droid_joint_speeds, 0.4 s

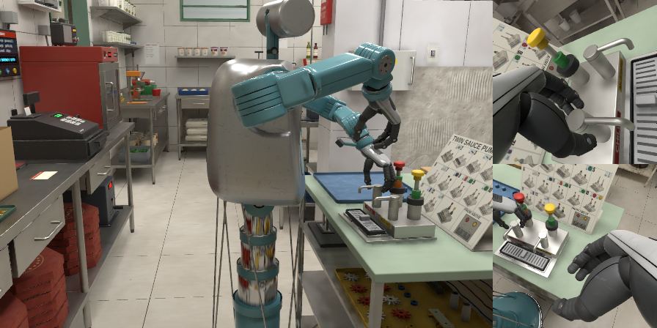R joints 96 107 -73 134 -63 77 -145, 258 -323 334, -35 43 -83, 94 13 -33, 40, tips 15 19 125, 21 74 125, 4 74 125. L joints 71 28 -93 118 36 -62 56, 390 -10 118, 1 -2 -100, -72 69 -2, 38, tips 16 -20 124, 24 -73 125, 6 -73 125. Torso joints 403. Base. Camera -53 -1414 529, 1 97 -23, 100 -1 0

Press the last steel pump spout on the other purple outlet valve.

[0.00, 0.00, 0.00, 0.00, 0.00, 0.00, 0.00, 0.58, 0.000, 0.000, 0.000, 0.000, 0.000, 0.000, 0.000, 0.000, 0.000, 0.23, 0.05, 0.18, 0.20, 0.33, -0.21, -0.03, 0.60, 0.000, 0.000, 0.000, 0.000, 0.000, 0.000, 0.000, 0.000, 0.000, 0.000, 0.000, 0.000, 0.000]
